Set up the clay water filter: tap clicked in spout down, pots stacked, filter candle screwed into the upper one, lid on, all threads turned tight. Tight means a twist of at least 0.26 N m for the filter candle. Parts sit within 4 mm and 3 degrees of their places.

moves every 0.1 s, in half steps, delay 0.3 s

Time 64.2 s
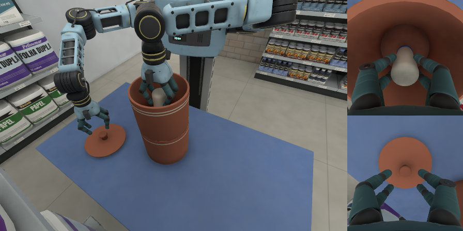C546 R413623357500600500592500539051t519466631i519534631m481534631r481466631e403546430 L484581347500600500593500463033t519524631i519475631m481475631r481524631e559525365

L504498502498640500500r500456471
L504498502498640500500t499472486
L504498502500640498500
L504498502498640500500
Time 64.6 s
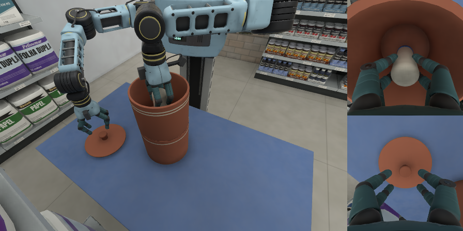C546 R413623357500600500592500539051t519466631i519534631m481534631r481466631e403546430 L484582347499600500530500405026t520521629i519478630m481479630r481521631e559528363

L504498502498640500500
L504498502498640500500
L504498502498640500500
L502498502498640500500e496506500
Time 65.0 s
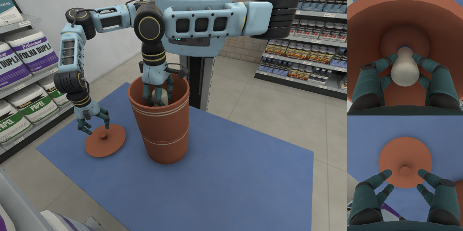C546 R413623357500600500592500539051t519466631i519534631m481534631r481466631e403546431 L484582347500600500452500412026t520521629i519478630m481479630r481521631e559531363

L504498502498640500500
L502498502498640500500
L504498502498640500500
L504498502498640500500
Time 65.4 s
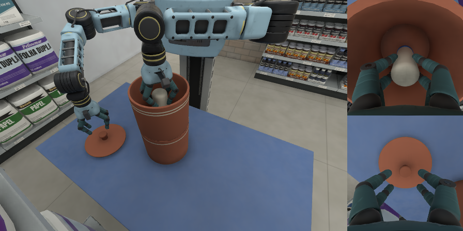C546 R413623357500600500592500539051t519466631i519534631m481534631r481466631e403546431 L484582347500600500406500465026t520521629i519478630m481479630r481521631e559533362

L504498502500640500500
L504498502500640500500
L502498502500640500500
L504498502500640502500
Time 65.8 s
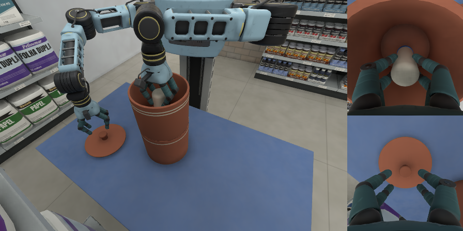C546 R413623357500600500592500539051t519466631i519534631m481534631r481466631e403546431 L484582347500600500410500543026t520521629i519478630m481479630r481521630e559535362

L502498502500640502500
L502498502500640500500
L502498502500640500500
L502498502500640500500
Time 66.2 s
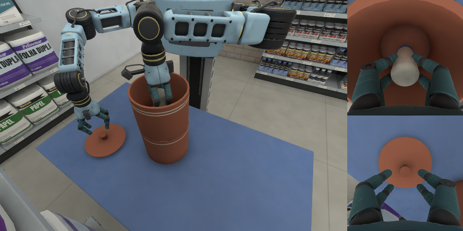C546 R413623357500600500592500539051t519466631i519534631m481534631r481466631e403546431 L484582347500600500469500595026t520521629i519478630m481479630r481521630e559536361

L502498502500640500500
L504498502500640500500
L504498502500632500500
L502498502500596500500
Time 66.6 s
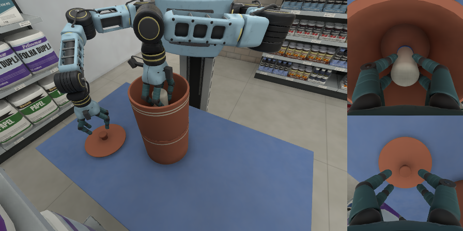C546 R413623357500600500592500539051t519466631i519534631m481534631r481466631e403546431 L484582347500600499557500582026t520521629i519478630m481479630r481521630e559538361

hold
hold
hold
hold
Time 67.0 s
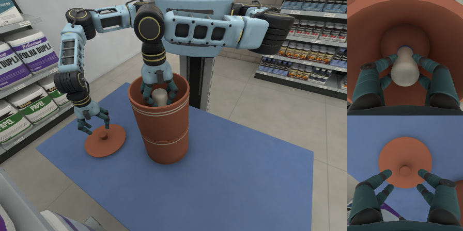C546 R413623357500600500592500539051t519466631i519534631m481534631r481466631e403546431 L484582347500600499596500528026t520521629i519478630m481479630r481521630e559539361

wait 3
L502496502t499473487i501543472m501543472r501456471
hold
hold
L502496502500498500500t499485495i501525490m501524490r501475489
L502496502500494500500t500499500i500499500m500499500r500499500
L502496502500482500500t500502500i500498500m500498500r500502500e498490502
L502498502500464500500t500504500i500496500m500496500r500504500
L502498502500432500500i500497500m500497500r500504500
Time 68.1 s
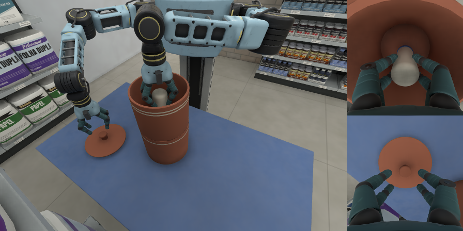C546 R413623357500600500592500539051t519466631i519534631m481534631r481466631e403546431 L484582347500600499597500525027t520521629i519478630m481479630r481522631e559539361

L502498502500400500500t500502500
L502500502500378502500
L502500500500368502500t500501500i500498500m500498500r500502500
L502500500500366502500t499502501m500498500r500502500
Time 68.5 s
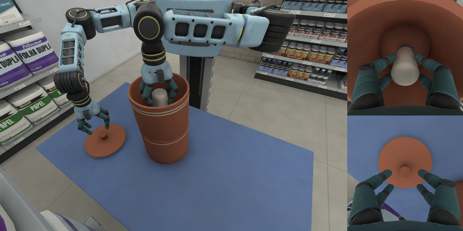C546 R413623357500600500592500539051t519466631i519534631m481534631r481466631e403546431 L484582347500600499591500542035t520525630i519474631m481474631r481526631e559538361

L504498502500366502500t499503501i500498500m500498500
L504498502500366502500
L504498502500366500500m500499500r500501500
L502498502500366500500
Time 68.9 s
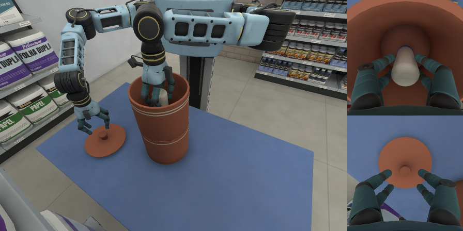C546 R413623357500600500592500539051t519466631i519534631m481534631r481466631e403546430 L484582347500600500540500592038t519527630i519472631m481473631r481528631e559537361

L502500502500366500500
L502500502500366502500
L502500502500366502500
L504498502500366502500e498488502
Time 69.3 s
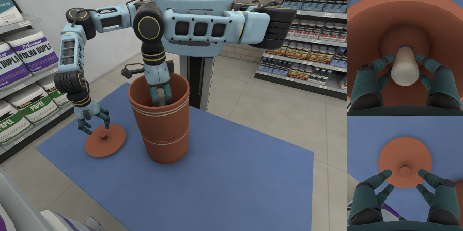C546 R413623357500600500592500539051t519466631i519534631m481534631r481466631e403546430 L484581347500600499464501593041t519529631i519471631m481471631r481529631e559536361

L504498502500364502500
L504498502500364500500
L502500502500366500500
L502498500500366500500
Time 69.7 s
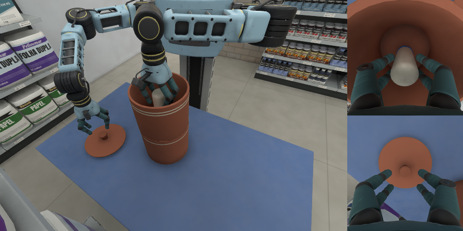C546 R413623357500600500592500539051t519466631i519534631m481534631r481466631e403546430 L484582347500600500414500550041t519529631i519471631m481471631r481529631e559535362

L502498500500366502500
L502498502500366502500
L502500502500366502500
L502500502500366500500e496484506
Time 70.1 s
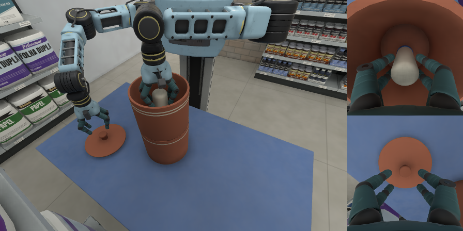C546 R413623357500600500592500539051t519466631i519534631m481534631r481466631e403546430 L484582347500600499406500466041t519529631i519471631m481471631r481529631e559533362

L502498502502366500500
L504498502502366500500
L504498502500364502500
L504498500500364502500
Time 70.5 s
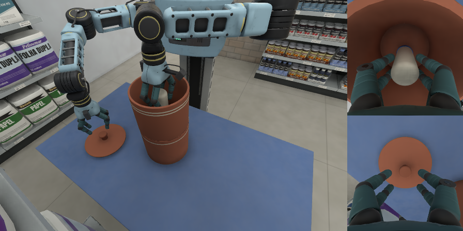C546 R413623357500600500592500539051t519466631i519534631m481534631r481466631e403546430 L484582347500600499449499414041t519529631i519471631m481471631r481529631e559531363

L502500500500366500500
L502498502502366500500
L502498502500366500500
L502498502500366502500
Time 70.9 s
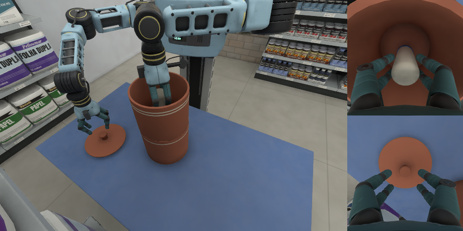C546 R413623357500600500592500539051t519466631i519534631m481534631r481466631e403546430 L484582347500600499524500403041t519529631i519471631m481471631r481529631e559528363

L504500502500372502500
L504500502500408502500
hold
hold
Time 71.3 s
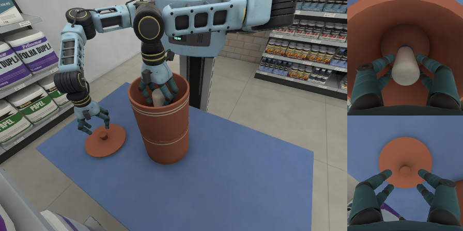C546 R413623357500600500592500539051t519466631i519534631m481534631r481466631e403546430 L484581347500600500585500448041t519529631i519471631m481471631r481529631e559526364

hold
L502498502500500500500
hold
L502498502500502500500t500495500i500504500m500504500r500495500
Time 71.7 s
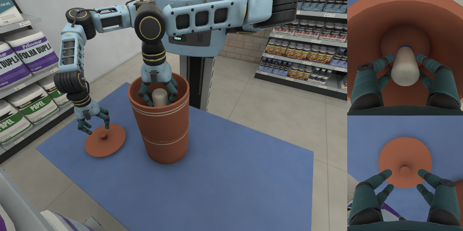C546 R413623357500600500592500539051t519466631i519534631m481534631r481466631e403546430 L484582347499600499600501495041t519529631i519471631m481471631r481529631e559525365

L502498500500504500500
L502498500500510500500t500495500i500504500m500504500
L502500502500516500500t500501500i500504500m500504500r500495500
L502500502500532500500t500501500i500504500m500504500r500501500
L502500502500552500500m500501500r500501500
L504500500500580500500t500493498i500508498m500508498r500490497
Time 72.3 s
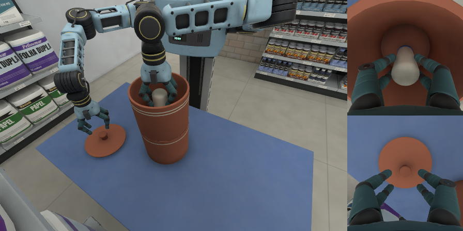C546 R413623357500600500592500539051t519466631i519534631m481534631r481466631e403546430 L484581347500600500600500493034t519525631i519475631m481475631r481526631e559525365

L504500502500608500500t500481494i500526490m500526490r500470489
L504500502500628500500t500474489i500536481m500536481r500461480
L502502502498640500500t500473488i500539477m500538478r500459477e496512496
L502502502498644500500t499472487i500543473m500542474r500457474
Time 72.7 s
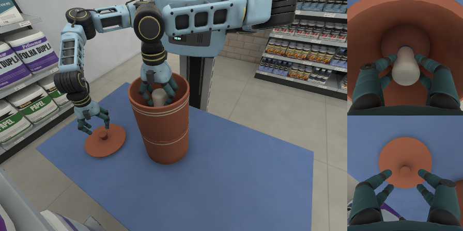C546 R413623357500600500592500539051t519466631i519534631m481534631r481466631e403546430 L484582347500600500595500467032t519525631i519477631m481477631r481526631e559526364

L502504502498644500500t499471486i500544471m500543472r500456472
L502506500498644498500
L502506500500644498500m500542473
L502508500500644498500
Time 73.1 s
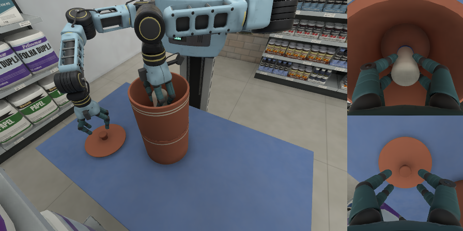C546 R413623357500600500592500539051t519466631i519534631m481534631r481466631e403546430 L484582347499600500554500416027t520521630i519478630m481479630r481522630e559528364

L502510500500644500500
L502512500498644500500i500543473
L502512500498644500500
L502514500498644500500
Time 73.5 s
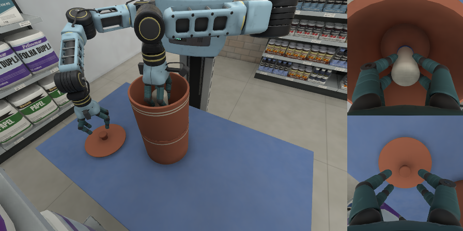C546 R413623357500600500592500539051t519466631i519534631m481534631r481466631e403546430 L484582348500600500464500407026t520521630i519479630m481480630r481522630e559531363

L500514500498644500500
L500514500498644500500
L500514500498644498500
L500514500500644498500
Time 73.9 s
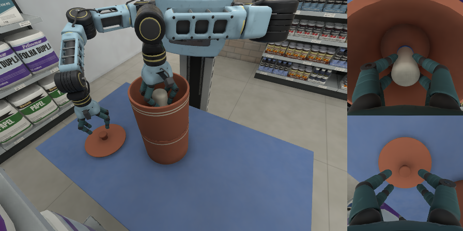C546 R413623357500600500592500539051t519466631i519534631m481534631r481466631e404546430 L484582348499600500407499464026t520521629i519479630m481480630r481522630e559534362

L500514500500644500500
L500514502500640500500
L500514502500634500500
L500514502500622500500e498508498
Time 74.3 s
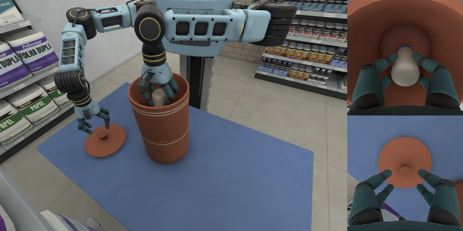C546 R413623357500600500592500539051t519466631i519534631m481534631r481466631e404546430 L484582347500600500410500544026t520521629i519479630m481480630r481522630e559536362

L500514502500612500500e498508498
L500514502500600500500e502504500
L500514502500588500500e498510498
L500512502500578500500e498512498
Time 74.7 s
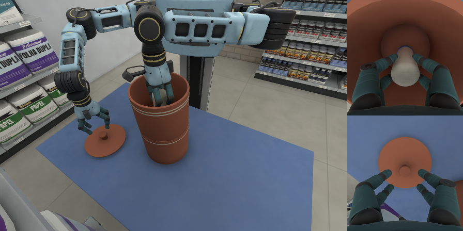C546 R413623357500600500592500539051t519466631i519534631m481534631r481466631e404546430 L484582347500600500468500595026t520521629i519479630m481480630r481522630e559537361

L500512502500570500500e500512498
L500512502500562500500e498512498
L500512502500554500500e498510498
L502512502502548500500e500508498
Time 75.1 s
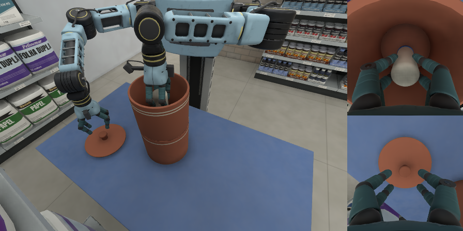C546 R413623357500600500592500539051t519466631i519534631m481534631r481466631e404546430 L484582347500600499521501598026t520521629i519479630m481480630r481522630e559537361

L502512502502542500500
L502512502502540500500
L502512502500536500500
L502512502500536500500
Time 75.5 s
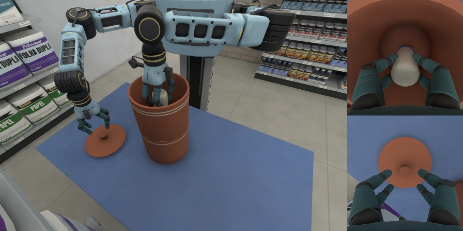C546 R413623357500600500592500539051t519466631i519534631m481534631r481466631e404546430 L484582347500600499552501585026t520521629i519479630m481480630r481522630e559538361

L502512502500536500500
L502512502500536500500
L502512502502536500500
L502512502502536498500
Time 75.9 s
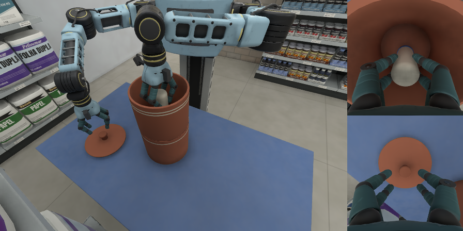C546 R413623357500600500592500539051t519466631i519534631m481534631r481466631e403546430 L484582347499600499570501572026t520521629i519479630m481480630r481522630e559538361

L502512502500536498500
L502512502500536500500
L502512502500534500500
L502512502502534500500
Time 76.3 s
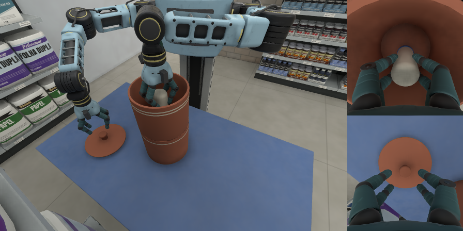C546 R413623357500600500592500539051t519466631i519534631m481534631r481466631e403546430 L484582347499600499583501555026t520521629i519479630m481480630r481522630e559538361

L502512502500534500500
L502512502500530500500
hold
hold
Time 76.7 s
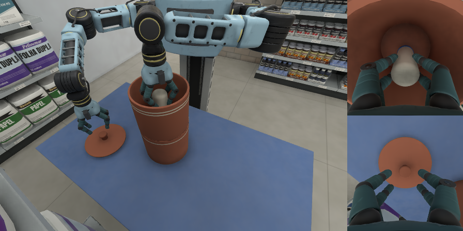C546 R413623357500600500592500539051t519466631i519534631m481534631r481466631e403546430 L484582347499600499593501537026t520521629i519479630m481480630r481522630e559539361

hold
hold
L502506502502496500500t499478491i500535482m500534482r500465482
L502500502502492500500t500492498i500513496m500513496r500487496
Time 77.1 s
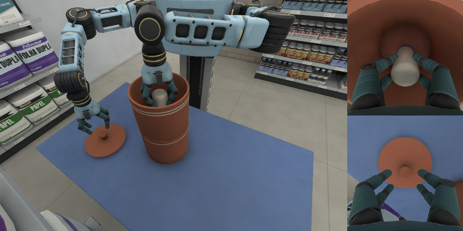C546 R413623357500600500592500539051t519466631i519534631m481534631r481466631e403546430 L484582347499600499597501524026t520521629i519479630m481480630r481522630e559539361

L502498502500480500500t500501500i500499500m500499500r500501500
L502496502500466500500t500503500i500497500m500497500r500503500
L502498502500436500500t500504500i500496500m500496500r500504500
L502498504500408500500
L502498504500388500500
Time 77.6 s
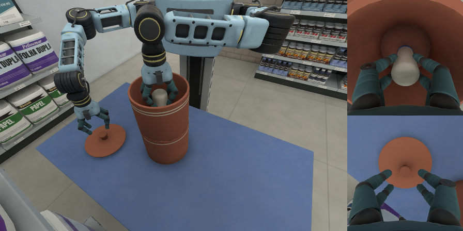C546 R413623357500600500592500539051t519466631i519534631m481534631r481466631e403546430 L484582347499600500596501528029t520522630i519477630m481478630r481523630e559539361

L502498502500380500500
L502498502500378502500
L504500502500378502500t500499500
L504500502500378502500e502490502
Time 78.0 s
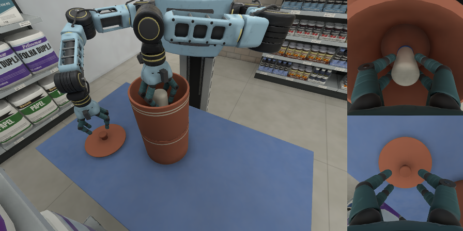C546 R413623357500600500592500539051t519466631i519534631m481534631r481466631e403546431 L484582347500600499580500560036t520526630i519474630m481475630r481527630e559538361

L504500502500378500500
L504498500500378500500
L502498502500378502500
L502500502500378502500
